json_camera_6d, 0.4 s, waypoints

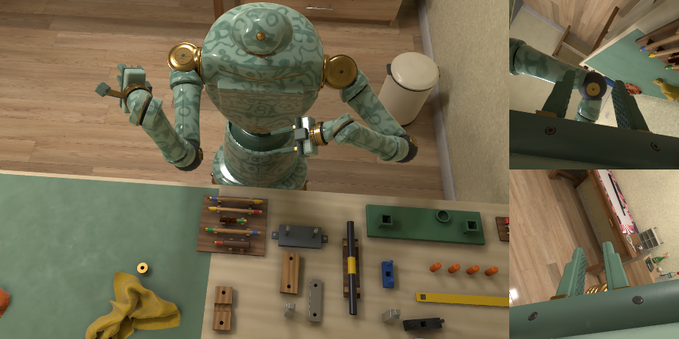R -351 -255 1139, -47 -57 67, 23 -81 -54, 22. L 65 -80 1279, -87 14 47, 6 98 -18, 46. Base. Camera 1295, 0 -46 -89
{"right": {"position": [-0.351, -0.255, 1.139], "rotation": [-0.850, 0.101, -0.518, 0.231, -0.812, -0.536], "gripper": 0.022}, "left": {"position": [0.065, -0.080, 1.279], "rotation": [0.491, 0.130, 0.862, 0.058, 0.982, -0.181], "gripper": 0.046}, "base": [0.000, 0.000, 0.000]}

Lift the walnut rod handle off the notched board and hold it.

{"right": {"position": [-0.315, -0.244, 1.119], "rotation": [-0.822, -0.138, -0.552, 0.535, -0.519, -0.667], "gripper": 0.022}, "left": {"position": [0.064, -0.082, 1.267], "rotation": [0.428, 0.191, 0.883, 0.004, 0.977, -0.213], "gripper": 0.046}, "base": [0.000, 0.000, 0.000]}
